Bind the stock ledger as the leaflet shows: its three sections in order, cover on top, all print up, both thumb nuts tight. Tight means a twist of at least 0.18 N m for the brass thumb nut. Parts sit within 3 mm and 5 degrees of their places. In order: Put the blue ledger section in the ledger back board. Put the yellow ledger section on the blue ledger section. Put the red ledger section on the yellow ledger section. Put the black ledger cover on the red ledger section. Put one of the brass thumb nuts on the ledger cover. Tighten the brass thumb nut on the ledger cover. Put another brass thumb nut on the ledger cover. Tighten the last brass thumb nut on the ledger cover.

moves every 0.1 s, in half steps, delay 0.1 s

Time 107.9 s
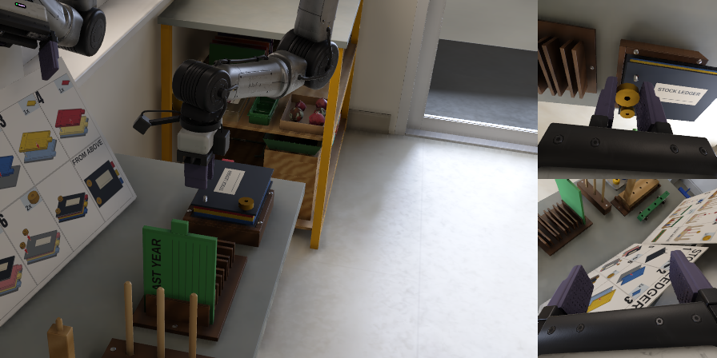C531 R414615516529557423428460444094e411635618 L484671532500600500515500599026e529635597

L505514507500468500500
L500508502
L500504500500496500500
hold
L500500500
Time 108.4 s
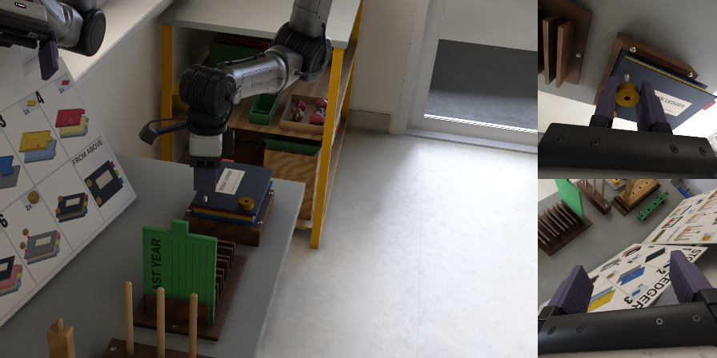C531 R414615515528557423428460444094e411635618 L485673534500600500495500600026e526635604

L500500500
L500508500
L500518500
L500522502
L500522502
L500518500
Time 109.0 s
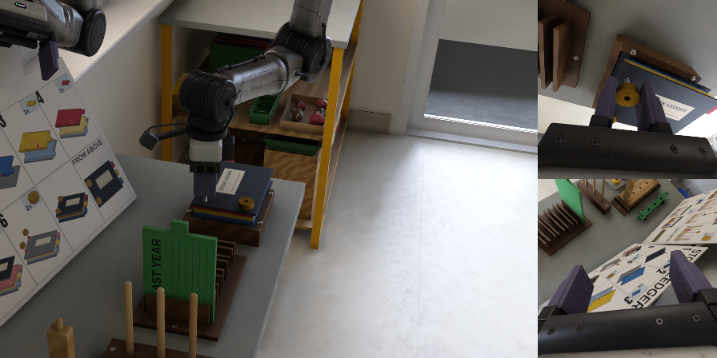C531 R414615515528557423428460444094e411635618 L485676534500600500495500600026e527635605

L500514500
L500510500
L500508500
hold
hold
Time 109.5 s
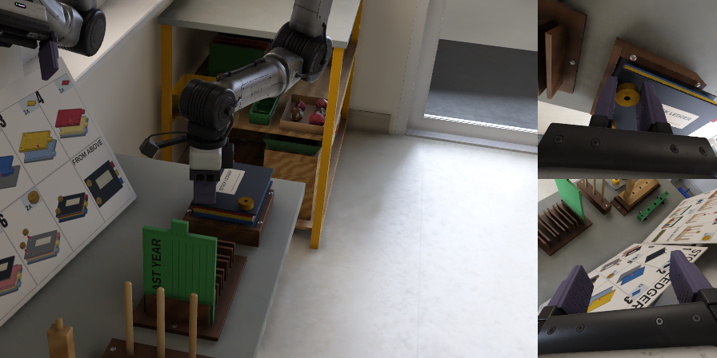C531 R414615515528557423428460444094e411635618 L485680534500600500495500600026e527635605

L500502500500544500500e536506477
L500504500500588500500
L502504500500608500500
L502504500500610500500e572500440
L500504500500610500500
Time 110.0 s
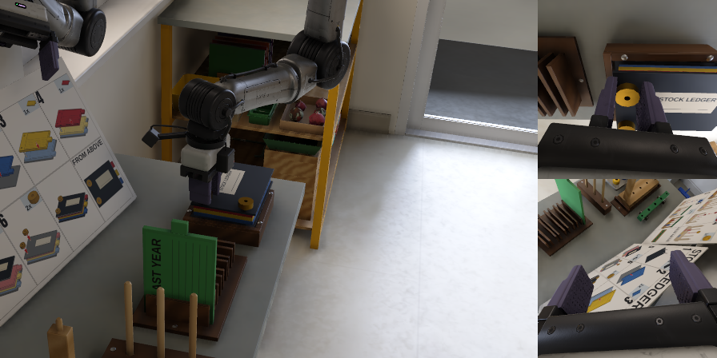C531 R414615515528557423428460444094e411635618 L485680534500600500544500590026e537636598

L500504500500610498500
L500504500500610498500
L500504498500610500500e556484428
L500504498500610500500
L500504498500604500500
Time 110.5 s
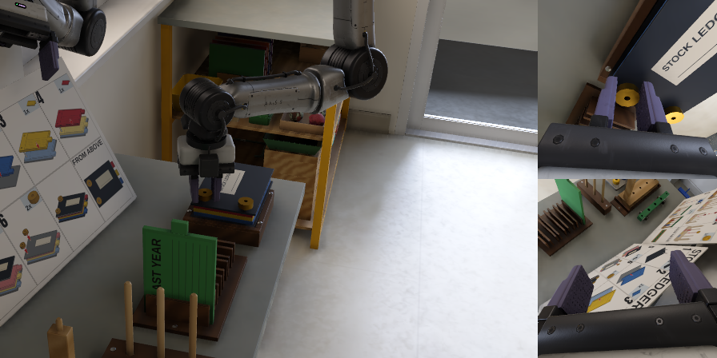C531 R414615515528557423428460444094e411635618 L485680534500600500599500512026e553633581

L500504500500580500500
L500504500500554500500
L500504500500540500500
L500504500500538500500
L500504500500538500500
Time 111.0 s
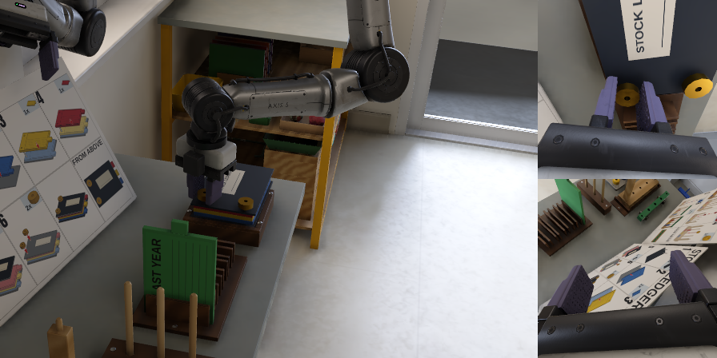C531 R414615515528557423428460444094e411635618 L485680534500600500586500448026e559629569

L500504500500542500500
L500504500500566500500
L500504500500592500500
L500504500500606500500
L500504500498610500500
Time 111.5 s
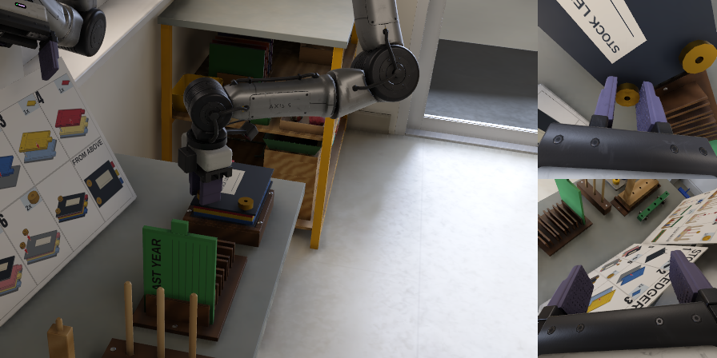C531 R414615515528557423428460444094e411635618 L486680534500600500547500412026e562625560

L500504500498610500500
L500504500500610500500
L500504500500610500500
L500504500500610500500
L500504500500610500500e495460444
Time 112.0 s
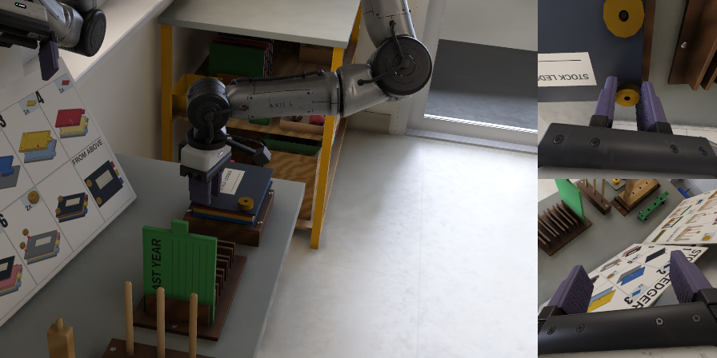C531 R414615515528557423428460444094e411635618 L485680534499600500451500413026e565617546

L500504500498612500500
L500504500498610500500
L500504500500610500500
L500504502500610500500
L500504502498610500500
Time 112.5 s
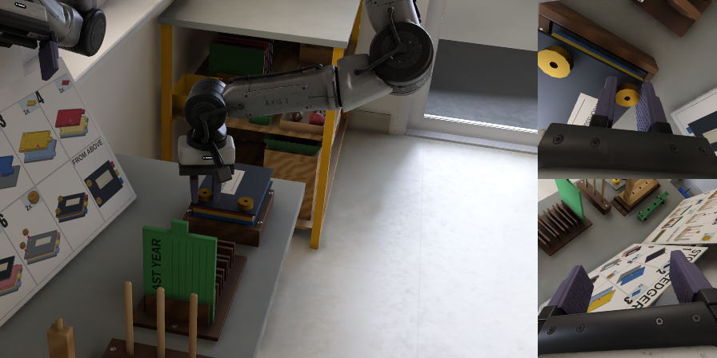C531 R414615515528557423428460444094e411635618 L485680534500600501400500494026e563607533

L500504502500610500500
L500504502500604500510
L500504502500566500500
L500504500500526500500
hold
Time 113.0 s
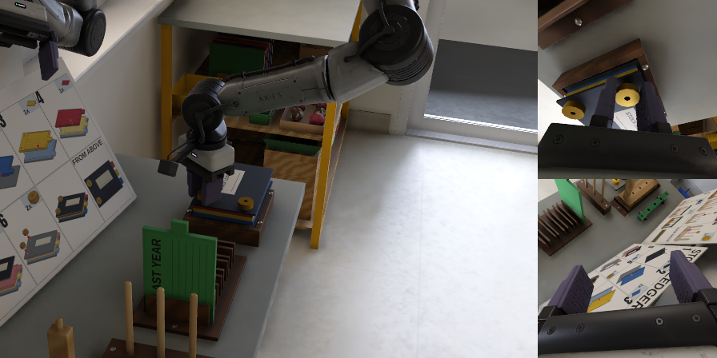C531 R414615515528557423428460444094e411635618 L485680534500600500431500572026e558598523

hold
hold
L500500500500492500500
L500500500500454500500
L500500502500414500500
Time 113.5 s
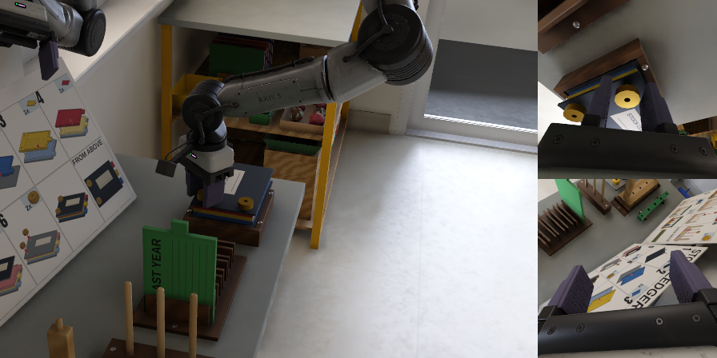C531 R414615515528557423428460444094e411635618 L485681534500600500431500573036e558598523

L500500502500394500500
L500500500500390500500
L500500500500388500500
L502500500500388500500
L500500500500390500500
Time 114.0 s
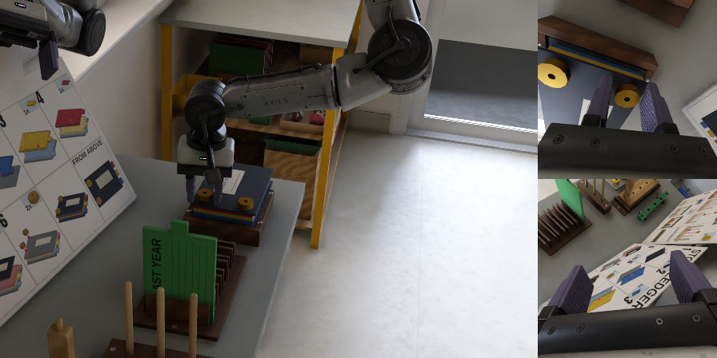C531 R414615515528557423428460444094e411635618 L485681534499600501401500490036e563608533

L500502500500390500500
L498502500500388498500
L500500500500390498500
L500500500500390500500
L500500500500390500500
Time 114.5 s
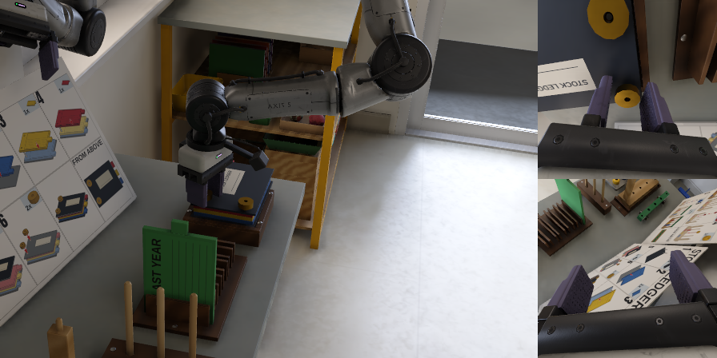C531 R414615515528557423428460444094e411635618 L485681534500600500457500410036e564617546

L500500500500388500500
L498500500498390500500
L500502500498390500500
L500502502500390500500
L500500500500388500500
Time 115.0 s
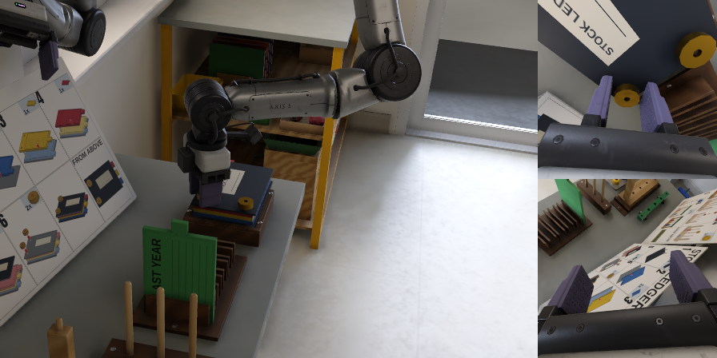C531 R414615515528557423428460444094e411635618 L485681534500600500554500416036e562626562

L498500500500388500500
L500500500500390500500
L500500500500390500500e463520560
L500500500500390498500
L500500500500390498500
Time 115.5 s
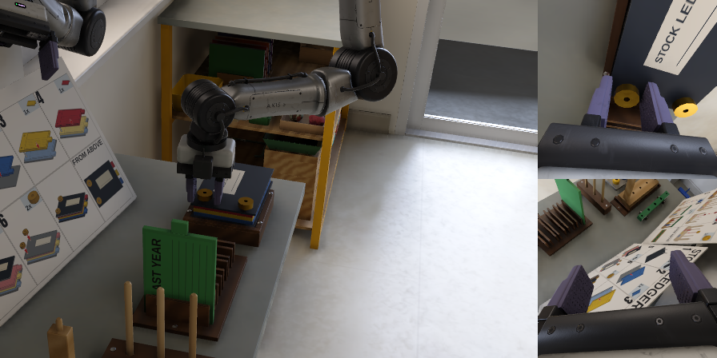C531 R414615515528557423428460444094e411635618 L485681534500600500600500504036e554633579

L498500502500390500500
L498500500500390500500e443508562
L500500500500390500500
L500500498498390500500
L500500500498390498500
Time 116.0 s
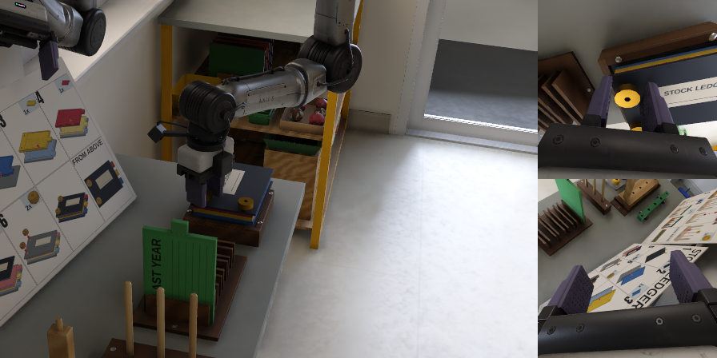C531 R414615515528557423428460444094e411635618 L486681534500600501549499587036e539636596

L498500500500396498464e429492546
L498500500500424500500
L500500500500456500500
L500498500500482500500
hold
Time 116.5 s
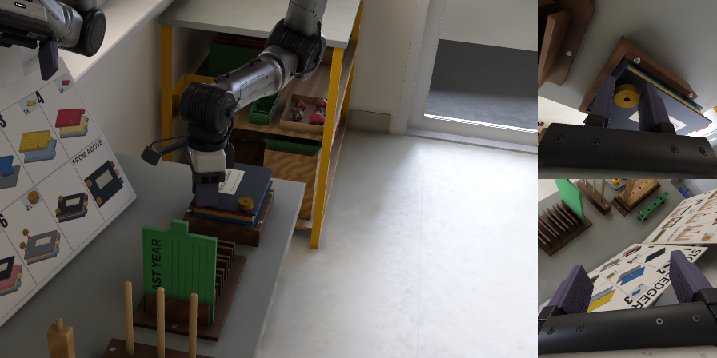C531 R414615515528557423428460444094e411635618 L486681534500600501474499596027e523634607

hold
hold
hold
L500498498500546500500
L500498498498592500500e570512460
L500498498498612500500
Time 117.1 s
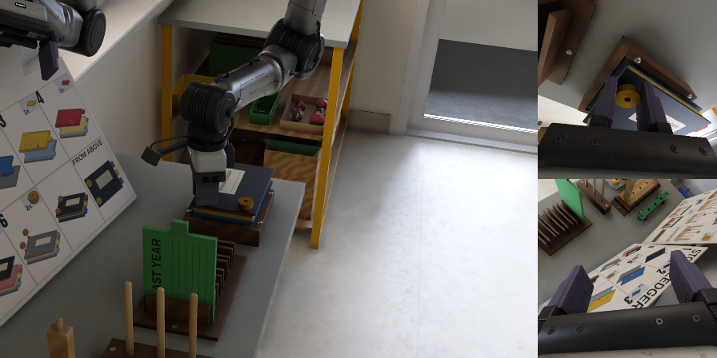C531 R414615515528557423428460444094e411635618 L486681534500600501483499599026e525634606

L500500500500612500500
L500500500500612500500e574500437
L500500500500612500500
L500500500500612500500
L500500500500612500500
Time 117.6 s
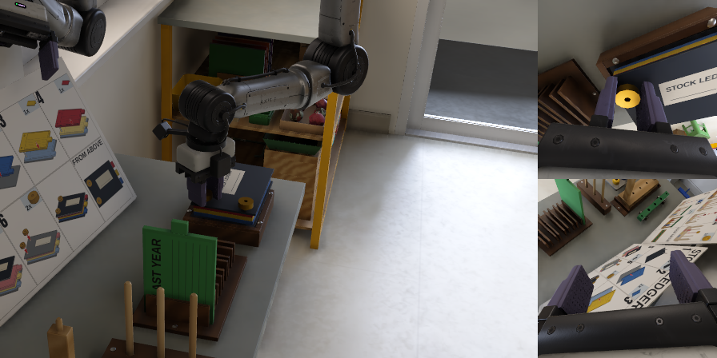C531 R414615515528557423428460444094e411635618 L485681534500600500576500565026e545635590

L500500500500612500500
L500500500500612500500e547478428
L500500500500612500500
L500500500500612500500
L500500500500612500500
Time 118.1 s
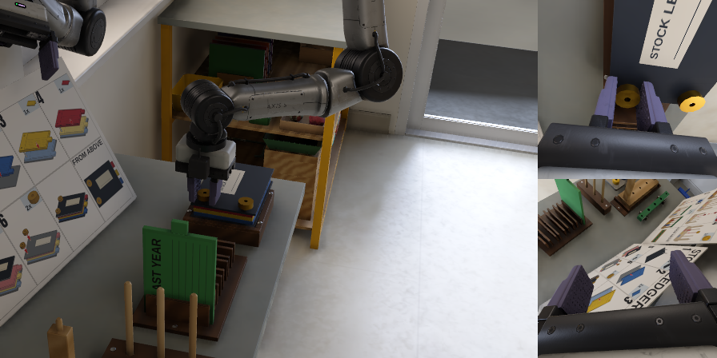C531 R414615515528557423428460444094e411635618 L485681534500600500595500468026e558630572

L500500500500612500500
L500500500500612500500
L500500500500612500500
L500500500500612500500
L500500500500612500500
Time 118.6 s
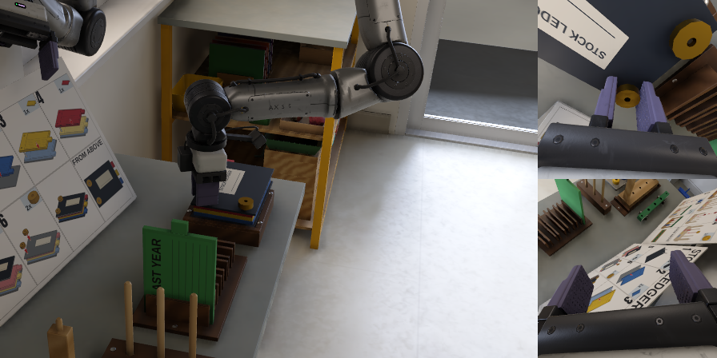C531 R414615515528557423428460444094e411635618 L485681534500600500520500402026e563623556

L500500500500612500500
L500500500500612500500
L500500500500612500500
L500500500500612500500
L500500500500612500500
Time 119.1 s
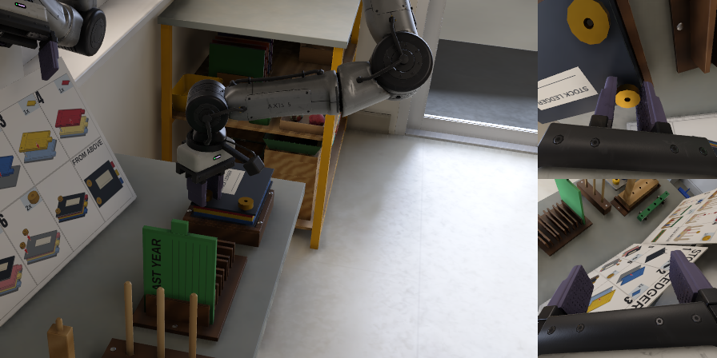C531 R414615515528557423428460444094e411635618 L485681534500600500426500433026e564614541

L500500500500612500500
L500500500500612500500
L500500500500612500500
L500500500500612500500
L500500500500604500510
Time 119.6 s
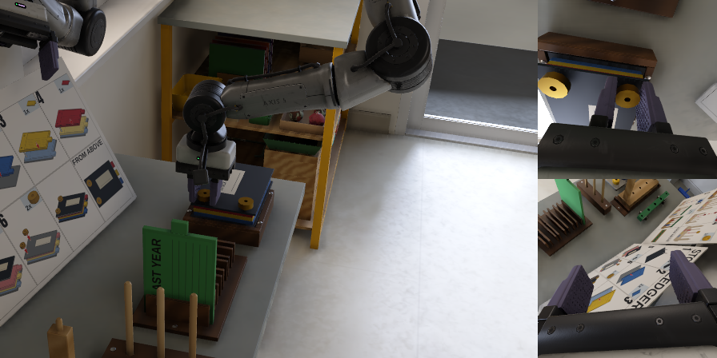C531 R414615515528557423428460444094e411635618 L485681534500600501404500529026e561604529

L500500500500566500500
hold
hold
L500500500500500500500
hold
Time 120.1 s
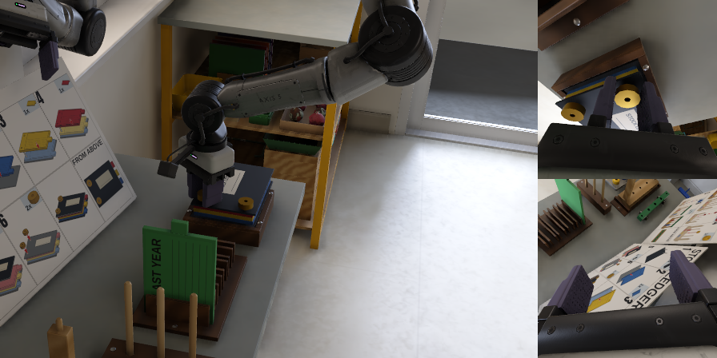C531 R414615515528557423428460444094e411635618 L486681534500600501430500571033e558599524

L500500500500492500500
L500500500500454500500
L500500500500414500500
L500500500500394500500
L500500500498388500500
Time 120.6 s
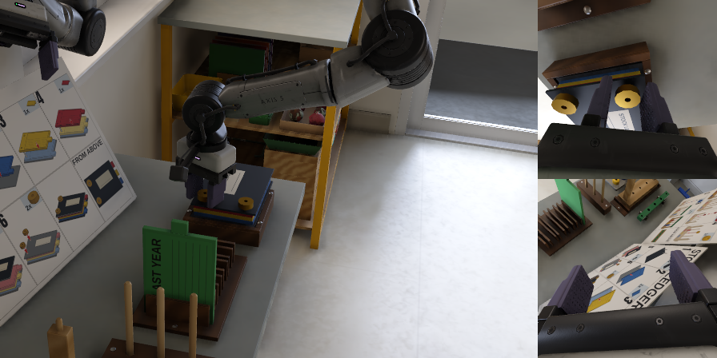C531 R414615515528557423428460444094e411635618 L486681534500600501411500546036e560602527

L500500500498388500500
L500500500500390500500
L500500500500390500500
L500500500500390500500e504532542
L498500500500390500500
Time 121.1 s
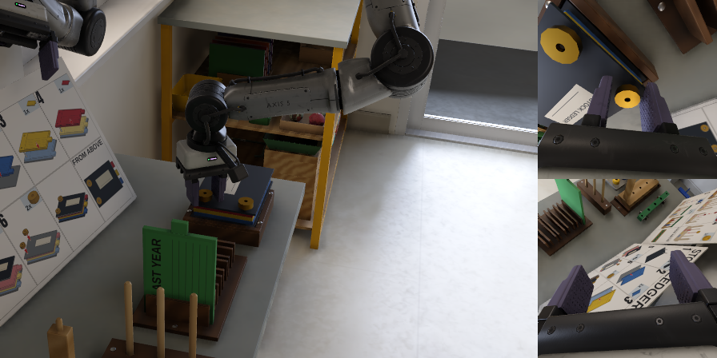C531 R414615515528557423428460444094e411635618 L486681534500600500415500448036e564612539

L498500500500390500500
L500502500500388500500
L500502500500390500500
L500500500500390500500
L500500500500390500500
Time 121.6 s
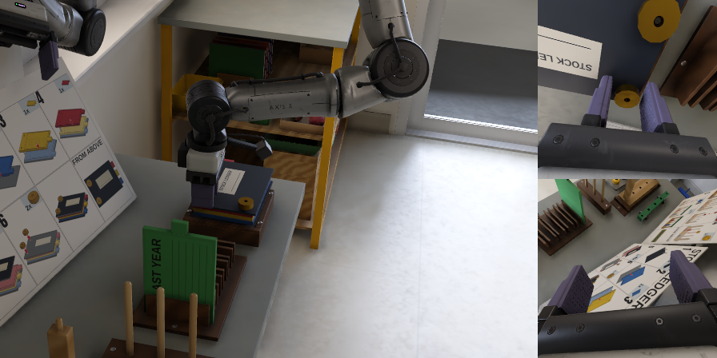C531 R414615515528557423428460444094e411635618 L486681534500600500500500400036e564621553

L500500500500390500500
L500500500500390498500
L498500500500390498500
L498500502500388500500
L500500502500390500500e469522563
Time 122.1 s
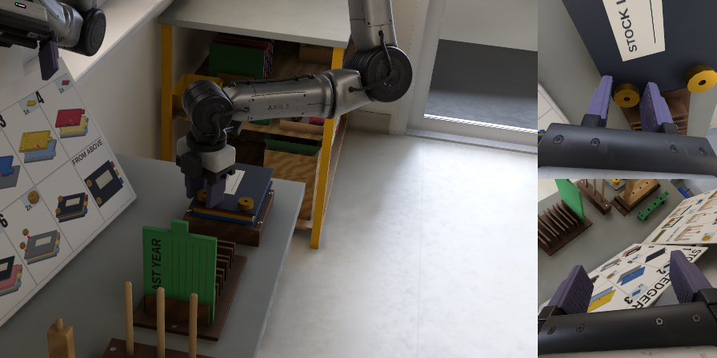C531 R414615515528557423428460444094e411635618 L485681534500600500585500448036e559629569

L502500500498390500500
L500500498498390500500
L498500500500390500500
L498500500500390500500e444512561
L500500500500390498500
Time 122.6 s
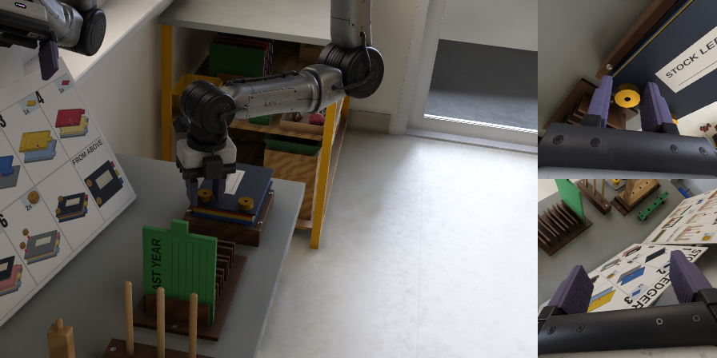C531 R414615515528557423428460444094e411635618 L485681534500600500589500546036e548635587

L502500500500390498500
L498500500500390500500e432500558
L498500500500390500500
L500500500500396498463
L500500500500422498500e447490532
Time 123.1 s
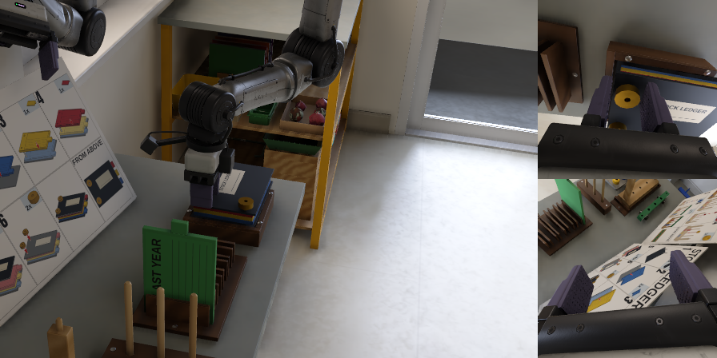C531 R414615515528557423428460444094e411635618 L486681534500600501507499600036e530635602

L498500500498456500500
L502500498498482500500
hold
hold
hold
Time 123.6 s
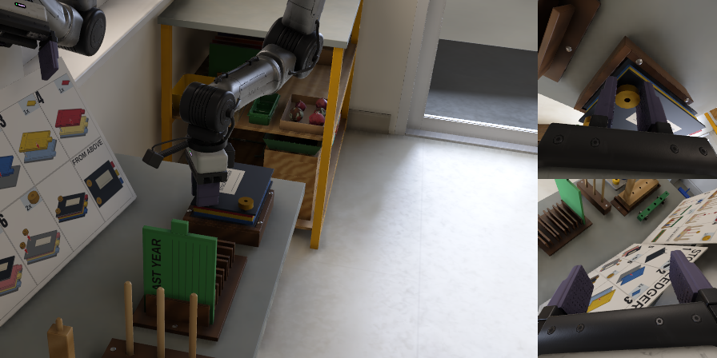C531 R414615515528557423428460444094e411635618 L485681534500600500468500595027e522634607

hold
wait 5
L500500498500546500500
L500500498500592500500e567512459
L502500498500612500500
L502502498500614500500
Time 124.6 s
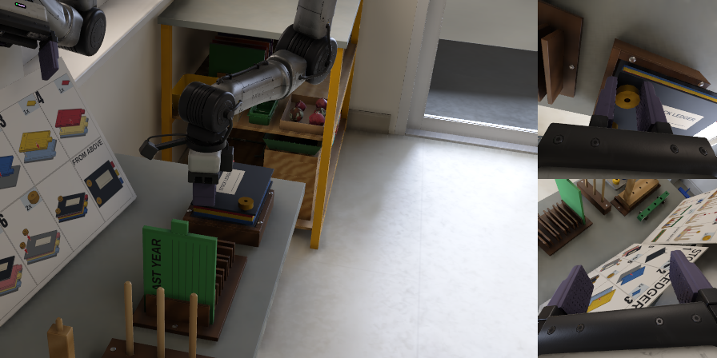C531 R414615515528557423428460444094e411635618 L485681534500600500510499599026e529635603

L500502500500614500500e574500439
L500502500500614500500
L500502498500614500500
L500502498500614500500
L500502498500614500500e556484428
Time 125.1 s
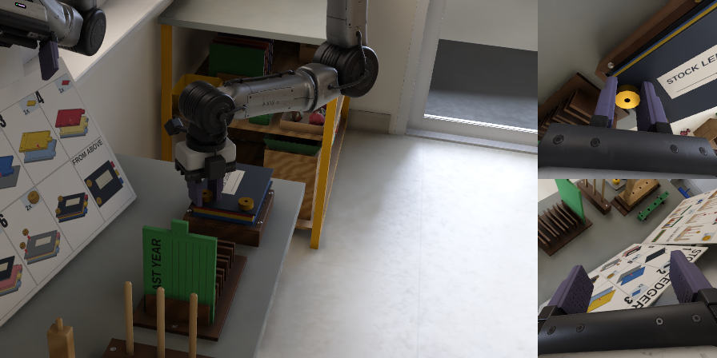C531 R414615515528557423428460444094e411635618 L485681534501600500591499541026e547635587

L500502498500614500500
L500502498500614500500
L500502498500614500500
L500502500500614500500
L500502500500614500500
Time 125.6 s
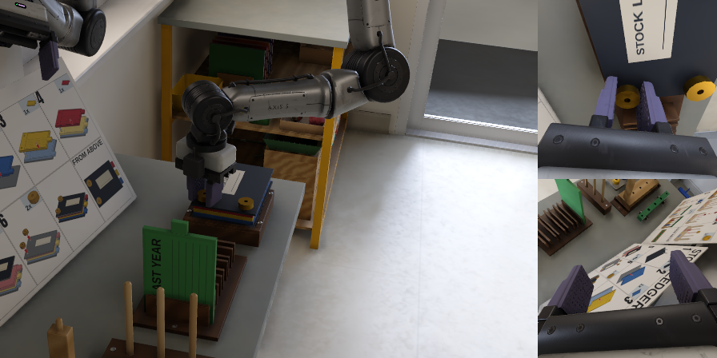C531 R414615515528557423428460444094e411635618 L486681534500600500582500442026e559629569

L500502500500612500500
L500502500500614500500
L500502500500614500500
L500502500500614500500
L500502500500614500500
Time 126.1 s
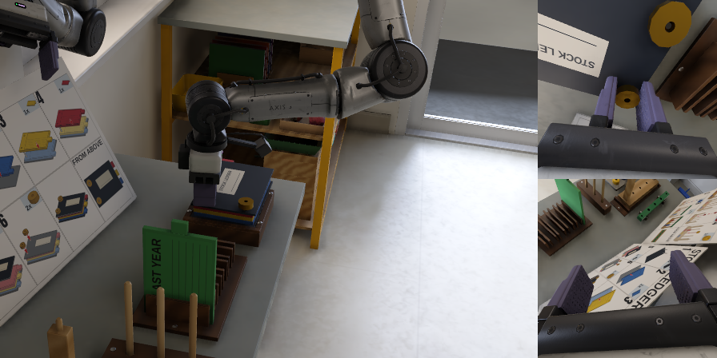C531 R414615515528557423428460444094e411635618 L486681534500600500492500400026e564621553

L500502500500614500500e499460441
L500502500500612500500
L500502500500612500500
L500502500500612500500
L500502502500614500500
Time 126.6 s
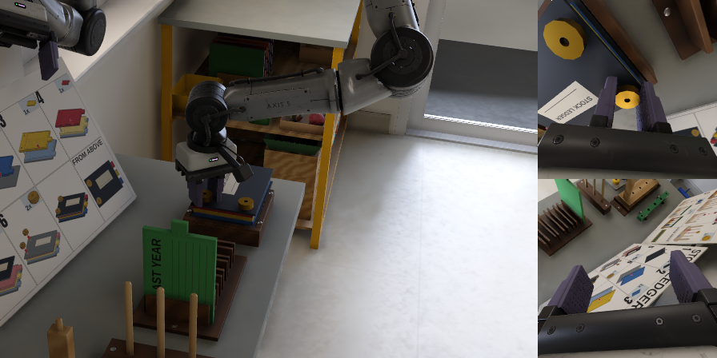C531 R414615515528557423428460444094e411635618 L486681534499600500410500457026e564611538

L500502502500614500500
L500502502500614500500
L500502502500614500500
L500502502500604500510
L500502502498566500500
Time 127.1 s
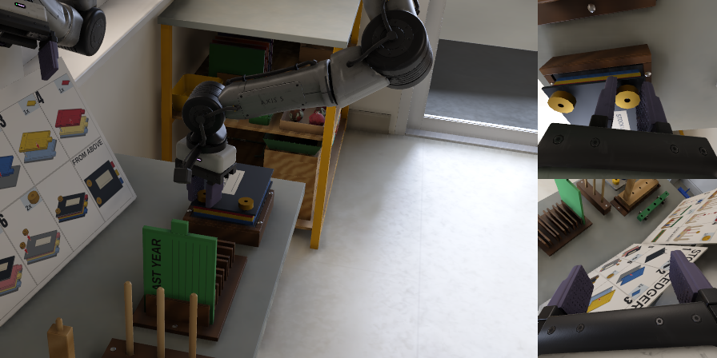C531 R414615515528557423428460444094e411635618 L485681534500600501417500556026e560601526

L500502502500526500500
L500502502500504500500
hold
hold
hold
